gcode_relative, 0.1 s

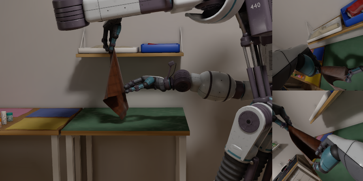R 544 83 945, 29 92 -25, 95 -30 0, 30, tips 21 33 153, 30 83 154, 6 84 154. L 635 123 1139, 4 13 -99, -96 27 0, 0, tips 20 -49 154, 30 -62 155, 6 -59 154. Base. Camera -784 1398 1202, 69 -71 -14, -72 -70 -1

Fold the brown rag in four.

T1 G91 G1 X2.2 Y7.0 Z-1.7 A0.0 B0.0 C-0.6 S30.2
